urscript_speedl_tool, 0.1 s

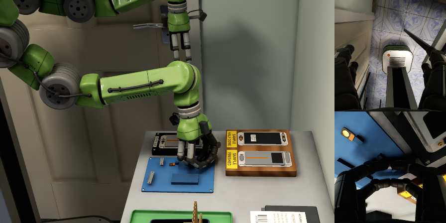R 38 770 1016, 16 97 -18, 74 0 67, 3, tips 18 -10 130, 18 9 130, -18 7 130, -18 -6 130. L -3 612 1402, 0 100 0, 9 0 -100, 126, tips 18 74 147, 18 -74 147, -18 -74 147, -18 74 147. Camera 780, -4 51 86, 100 8 0

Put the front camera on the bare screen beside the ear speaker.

speedl(in_tool([-0.008, 0.003, -0.049, -0.01, 0.02, -0.04]), a=5) # right
rq_move(255) # right
set_thumb([0.000, 0.000, 0.000]) # right
set_index([0.000, 0.000, 0.000]) # right
set_middle([0.000, 0.000, 0.000]) # right
set_ring([0.000, 0.000, 0.000]) # right
speedl(in_tool([0.000, 0.000, 0.000, 0.00, 0.00, 0.00]), a=5) # left
rq_move(0) # left
set_thumb([0.000, 0.000, 0.000]) # left
set_index([0.000, 0.000, 0.000]) # left
set_middle([0.000, 0.000, 0.000]) # left
set_ring([0.000, 0.000, 0.000]) # left
